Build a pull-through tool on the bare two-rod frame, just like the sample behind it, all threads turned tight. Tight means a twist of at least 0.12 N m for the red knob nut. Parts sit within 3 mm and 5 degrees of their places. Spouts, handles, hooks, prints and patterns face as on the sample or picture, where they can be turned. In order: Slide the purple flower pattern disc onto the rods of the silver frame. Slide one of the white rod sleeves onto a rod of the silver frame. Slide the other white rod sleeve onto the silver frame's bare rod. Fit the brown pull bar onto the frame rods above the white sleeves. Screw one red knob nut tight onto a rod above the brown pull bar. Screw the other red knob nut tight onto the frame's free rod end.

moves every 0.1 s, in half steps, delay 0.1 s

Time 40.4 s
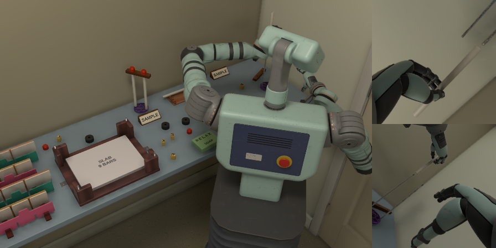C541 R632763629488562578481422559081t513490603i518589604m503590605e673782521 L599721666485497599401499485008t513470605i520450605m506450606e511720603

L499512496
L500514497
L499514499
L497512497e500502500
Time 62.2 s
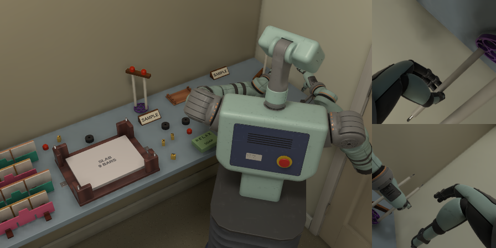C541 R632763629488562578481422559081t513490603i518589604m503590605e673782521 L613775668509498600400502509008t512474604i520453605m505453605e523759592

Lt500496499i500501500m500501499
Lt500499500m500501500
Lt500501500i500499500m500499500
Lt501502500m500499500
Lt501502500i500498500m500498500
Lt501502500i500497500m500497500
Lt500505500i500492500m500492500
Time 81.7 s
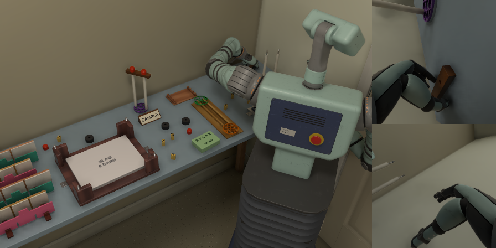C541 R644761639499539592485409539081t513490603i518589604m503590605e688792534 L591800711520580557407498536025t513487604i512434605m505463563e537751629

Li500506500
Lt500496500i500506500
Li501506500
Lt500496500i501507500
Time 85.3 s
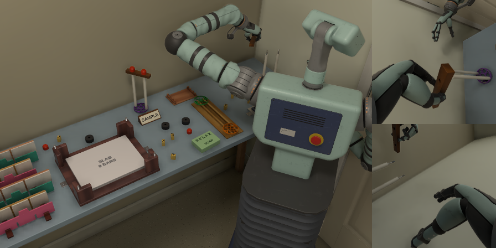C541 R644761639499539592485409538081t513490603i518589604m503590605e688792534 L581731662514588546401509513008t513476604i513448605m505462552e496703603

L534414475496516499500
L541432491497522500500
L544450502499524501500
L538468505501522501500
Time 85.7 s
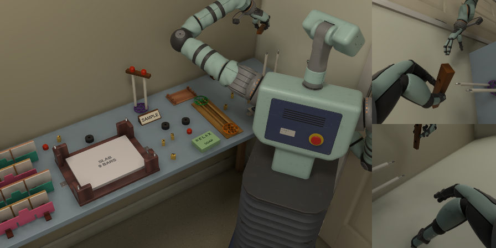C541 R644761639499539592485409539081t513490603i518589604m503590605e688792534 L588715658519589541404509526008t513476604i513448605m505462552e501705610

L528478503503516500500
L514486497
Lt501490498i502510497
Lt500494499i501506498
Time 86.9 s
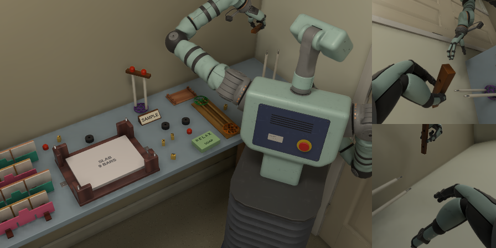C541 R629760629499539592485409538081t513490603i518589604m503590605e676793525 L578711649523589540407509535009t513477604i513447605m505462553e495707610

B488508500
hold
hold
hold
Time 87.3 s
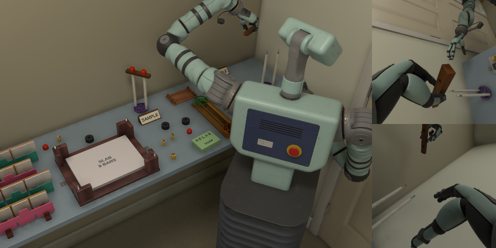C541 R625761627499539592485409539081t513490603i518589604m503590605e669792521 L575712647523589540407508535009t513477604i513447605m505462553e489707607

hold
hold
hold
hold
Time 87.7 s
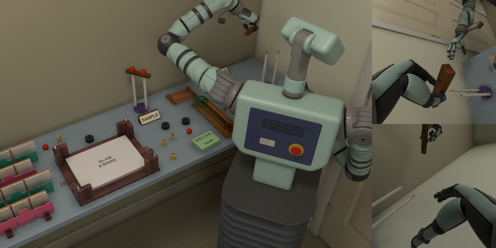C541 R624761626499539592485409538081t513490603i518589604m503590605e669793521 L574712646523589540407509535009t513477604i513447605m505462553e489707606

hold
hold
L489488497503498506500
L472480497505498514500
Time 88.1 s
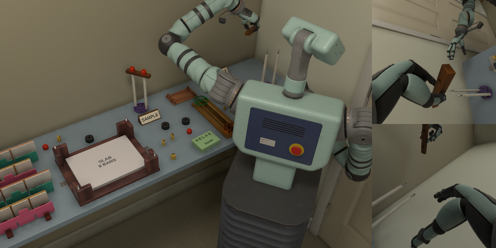C541 R625761627499539592485409539081t513490603i518589604m503590605e669792521 L574712647522589540406508535009t513477604i513447605m505462553e489707606

L466476497507496518500
L466474500507496518500
L466472502507496521500
L466474502507496521500
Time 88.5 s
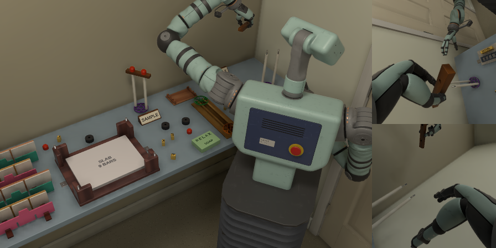C541 R625761627499539592485409539081t513490603i518589604m503590605e669792521 L566707648509589545406494532009t513477604i513447605m505462553e489703605

L469474502507496521500
L469474502507496521500
L473472504507498521500
L479472507508502523500
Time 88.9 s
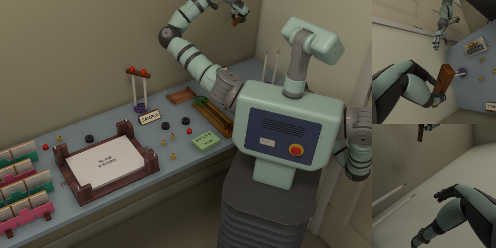C541 R625761627499539592485409539081t513490603i518589604m503590605e669792521 L558702649494587549407477529009t513477604i513447605m505462553e490698605

L486472514510506527500
L493472518509510530500
L508476523507514530500t501492498i501507498
L524480524507520527500t501490497i501509497
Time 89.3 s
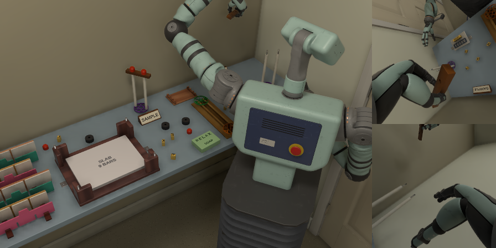C541 R625761627499539592485409539081t513490603i518589604m503590605e669792521 L555697654480581555415458532009t513476604i513447605m505462553e496694608

L541490527504526521500t501489497i502511497
L553500529498528516500t501488496i502512496
L563512528497532508500t501486496i502514496m500500499
L569522525494534503500t501485495i502516495
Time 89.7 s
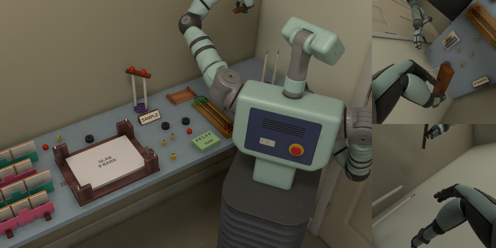C541 R625761627499539592485409539081t513490603i518589604m503590605e669792521 L564696661480578559430446548008t513475604i513447605m505462553e509691615

L568530524492532497500t501488496i502513496
L566534519490530493500t501486496i502515495
L562538515490530487500i503516494
L558542511489530483500t501488497i502513496
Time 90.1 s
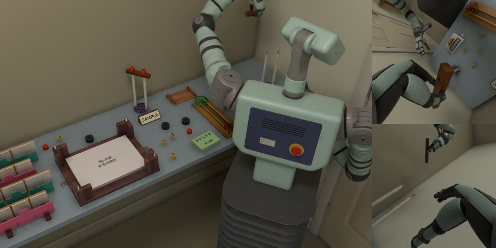C541 R625761627499539592485409539081t513490603i518589604m503590605e669793521 L580704666497583556443452567008t513475604i513447605m506462552e522695622

L551546509488528481500t500493498i501508498
L548548509486526480500t500494498i501506498
L544550505486524480500m500500501
L540550501486522477500
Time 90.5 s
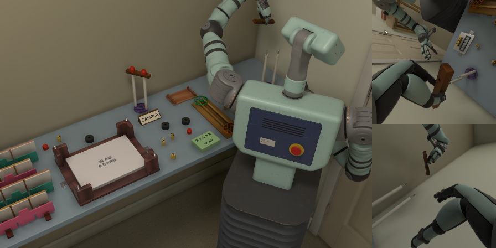C541 R625761627499539592485409539081t513490603i518589604m503590605e669793521 L592715668520587545453468582009t513476604i513447605m506462552e530705625

L533552499485520476500
L530554499486520474500
L528554498486520474500
L527554496486518474500
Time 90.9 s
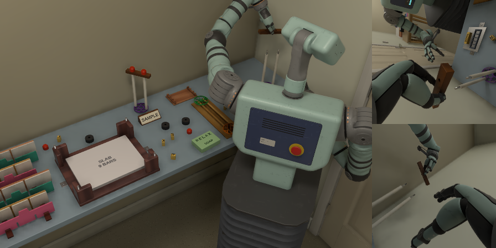C541 R625761627499539592485409539081t513490603i518589604m503590605e669793521 L600727668542585531463486592009t513476604i513447605m506462553e535716627

L523556497488514479500
L517556497492512486500
L510550496496506493500
L504538496
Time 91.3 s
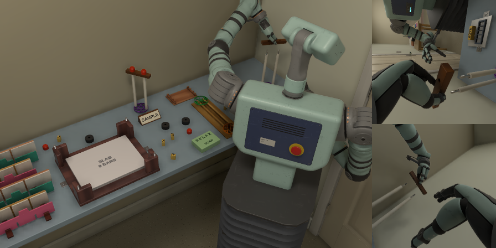C541 R625761627499539592485409539081t513490603i518589604m503590605e669793521 L605740668556581518471498596009t513476604i513447605m506462553e539726627

L500518497500500500500
hold
hold
hold
hold
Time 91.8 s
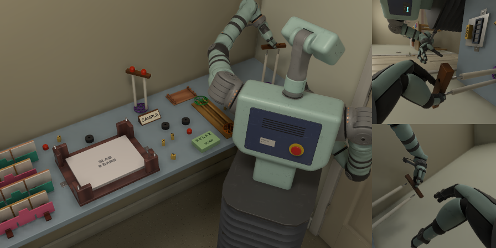C541 R625761627499539592485409539081t513490603i518589604m503590605e669793521 L605744668557580518471499596009t513476604i513447605m506462553e539730626

L499496496
hold
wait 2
L500502497499502499500
L501506499499504499500
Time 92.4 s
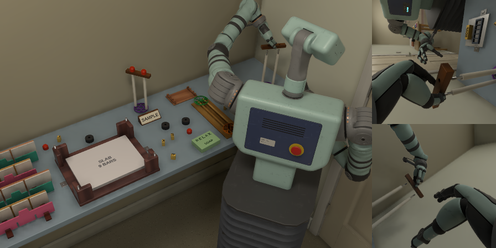C541 R625761627499539592485409539081t513490603i518589604m503590605e669793521 L605744668557580518471499596009t513476604i513447605m506462553e538730626

L501504499
L501500496500502500500
hold
hold
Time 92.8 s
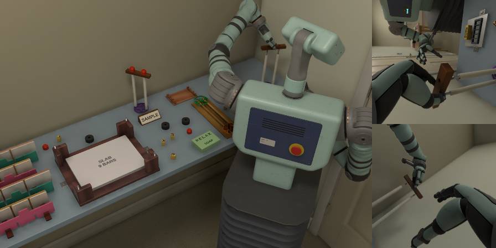C541 R625761627499539592485409539081t513490603i518589604m503590605e669793521 L605745668558580516473500596009t513476604i513447605m506462553e539730626

L500506497
L500516497501500499500
L499518496
L499518496
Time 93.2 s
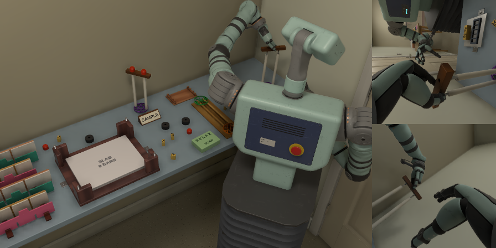C541 R625761627499539592485409539081t513490603i518589604m503590605e669793521 L605747668558580516474499596009t513476604i513447605m506462553e539731626

L500520497
L500518497
hold
L500500497
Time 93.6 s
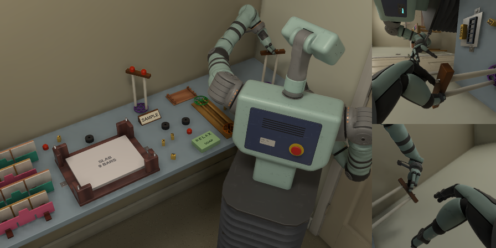C541 R625761627499539592485409539081t513490603i518589604m503590605e669793521 L605752668558580516474499596009t513476604i513447605m506462553e539735625

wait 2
Lt501495499i501505499
Lt500498500i500502500
Lt500501500i500499500
Lt500501500i500499500
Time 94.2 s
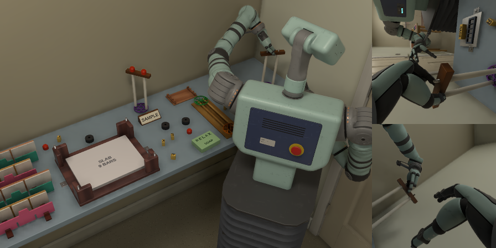C541 R625761627499539592485409539081t513490603i518589604m503590605e669793521 L605753668558580516474499596009t513476604i513446605m506462553e539735625

Lt500502500i500498500
Lt500503500i500498500
Lt500506500i500494500m500500501
Lt500509500i500490500m500501504
Lm500502506
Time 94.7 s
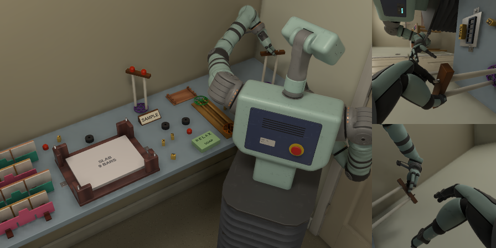C541 R625761627499539592485409539081t513490603i518589604m503590605e669793521 L605753668558580516474499596015t513480604i513442606m506462553e539735625

Lm500501506
Lm500500505
Li500499500
Lm500500502
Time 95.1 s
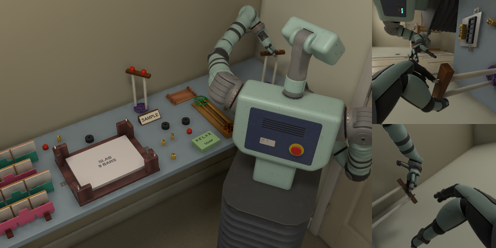C541 R625761627499539592485409539081t513490603i518589604m503590605e669793521 L605753668558580516474499596025t513487604i513434606m506464560e539735625

hold
hold
L487480493
L475462488
L470454487500498500500
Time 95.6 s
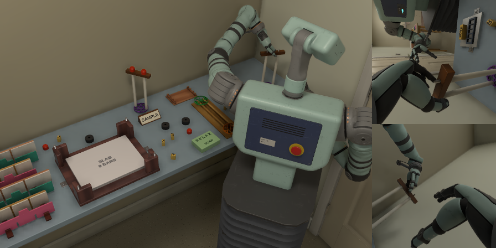C541 R625761627499539592485409539081t513490603i518589604m503590605e669793521 L604751668558580516474499596026t513487604i513434606m505464562e538734625

L475454486499496501500
L489460480501490504500
L503468475503482506500e483504500
L516474471503476509500e489510497
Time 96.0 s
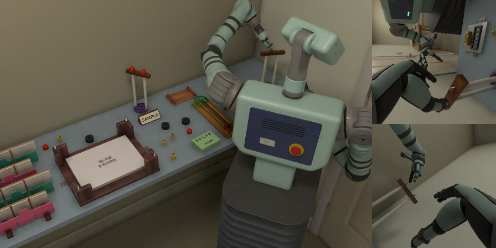C541 R625761627499539592485409539081t513490603i518589604m503590605e669792521 L599742665556581519469498595026t513487604i513434606m505464562e531732625

L527476468501470510500
L532478466501468510500
L530478465503468511500
L530478465503468511500
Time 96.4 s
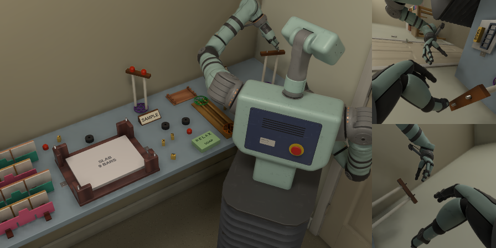C541 R625761627499539592485409539081t513490603i518589604m503590605e669792521 L603738659544584532450494586026t513487604i513434606m505464562e528733625

L532480466503466511500
L527480468503466509500
L523478469503468509500
L519478471503468509500
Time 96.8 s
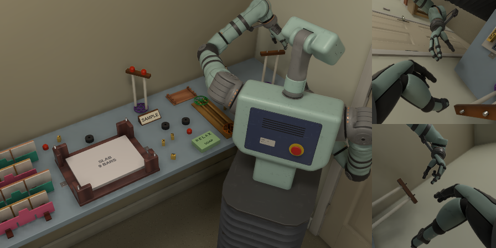C541 R625761627499539592485409539081t513490603i518589604m503590605e669792521 L609734653527586543430487570026t513487604i513434606m505464562e528729625

L515478472503468509500
L509478475503468509500
L503478477503466509500
L499478479501466507500
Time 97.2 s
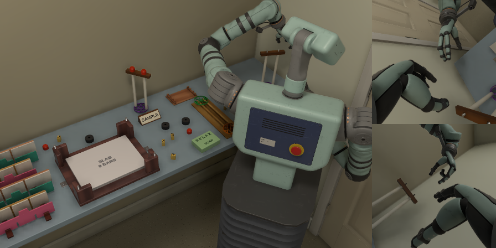C541 R625761627499539592485409539081t513490603i518589604m503590605e669792521 L612730647509586550416480551026t513487604i513434606m505464562e529722626

L495476480501466507500
L489476483501466507500
L486478483501466507500
L479480487501466507500
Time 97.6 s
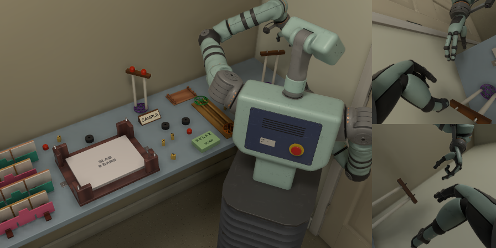C541 R625761627499539592485409539081t513490603i518589604m503590605e669792521 L610725644491585551407474527026t513487604i513434606m505464562e529712626

L475480488503466506500
L468482492501466504500
L460482497501466504500
L455484502503466503500
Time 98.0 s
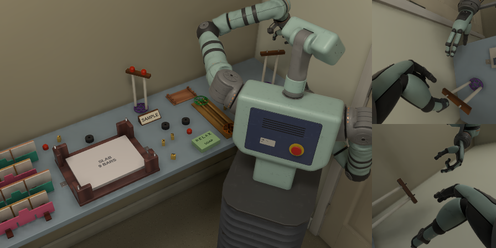C541 R625761627499539592485409539081t513490603i518589604m503590605e669792521 L604722642474584548405470502026t513487604i513434606m505464562e526703624

L449486505503466503500e470478490
L442490506501464501500e466482485
L438492510501464501500e459486484
L432496516500466500500
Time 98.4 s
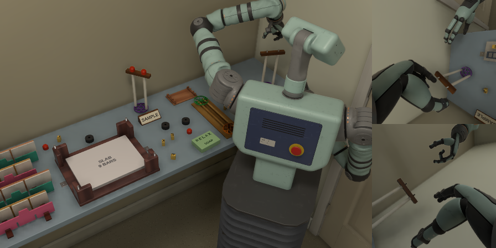C541 R625761627499539592485409539081t513490603i518589604m503590605e669793521 L592719643461583541408469476026t513487604i513434606m505464562e519698621

L428502520501466499500
L422508526503466497500
L419510529503466497500
L423512527501468496500
